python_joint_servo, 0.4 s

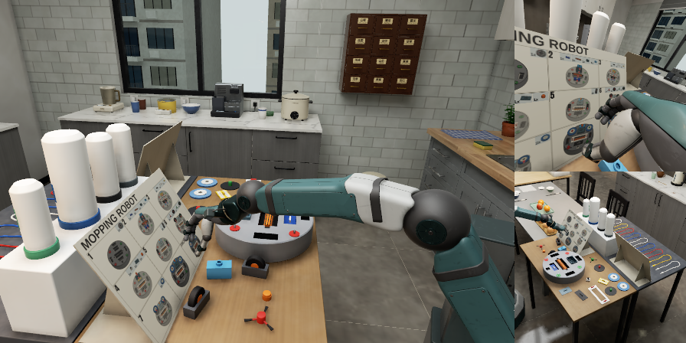R joints 95 28 78 26 34, 29 -706 1007, 31 -29 -91, -52 -85 10, 49, tips 15 15 125, 24 79 125, 6 79 125. Torso joints 473. Base. Camera 581 -236 1495, -82 -43 -37, -47 88 2
arm.servo_j([1.658, 0.493, 1.353, 0.450, 0.585])
arm.gripper.move(0.049)
arm.move_thumb(0.015, 0.015, 0.125)
arm.move_index(0.024, 0.079, 0.125)
arm.move_middle(0.006, 0.079, 0.125)
torso.move(0.473)
base.move(0.000, 0.000, 0.000)

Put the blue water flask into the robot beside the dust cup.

arm.servo_j([1.724, 0.424, 1.551, 0.227, 0.842])
arm.move_index(0.025, 0.079, 0.126)
